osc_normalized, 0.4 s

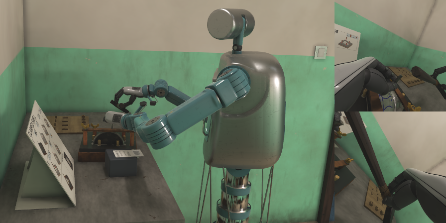R 592 -247 1015, 61 -9 -79, 78 22 58, 11, tips 14 31 124, 21 57 125, 8 57 125. L 552 -29 1003, 26 -87 -42, -96 -21 -17, 2, tips 16 -39 124, 22 -56 126, 4 -56 126. Base. Camera 41 1708 1535, 15 -95 -26, -98 -17 6

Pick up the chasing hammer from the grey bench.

[-0.080, -0.255, -0.312, 0.334, 0.131, -0.270, 1.00, -0.033, -0.021, 0.013, 0.000, 0.000, 0.000, 0.008, 0.054, 0.032, 0.000, 0.000, 0.000, 0.000, 0.000, 0.000, 1.00, 0.000, 0.000, 0.000, 0.000, 0.000, 0.000, 0.000, 0.000, 0.000, 0.000, 0.000, 0.000]
